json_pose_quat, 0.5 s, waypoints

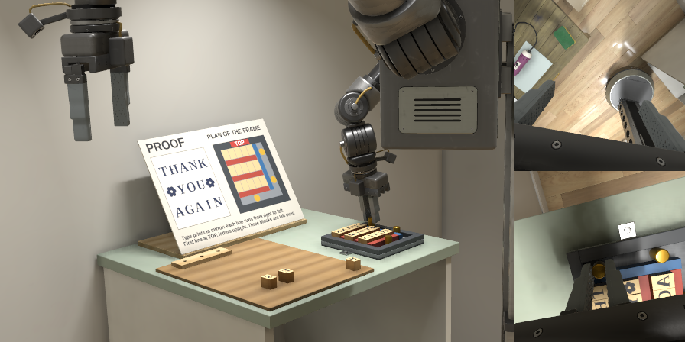R 252 -588 51, -11 -19 -98, -85 53 -1, 16. L 462 469 456, 0 0 -100, 0 -100 0, 110. Camera -31 1496 621, 26 -94 -21, -97 -26 -4
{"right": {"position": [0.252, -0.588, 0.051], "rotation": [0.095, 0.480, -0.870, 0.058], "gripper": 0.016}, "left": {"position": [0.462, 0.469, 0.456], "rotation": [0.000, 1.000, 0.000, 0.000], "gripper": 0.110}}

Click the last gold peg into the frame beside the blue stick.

{"right": {"position": [0.252, -0.589, 0.043], "rotation": [0.098, 0.480, -0.870, 0.058], "gripper": 0.000}, "left": {"position": [0.461, 0.469, 0.456]}}
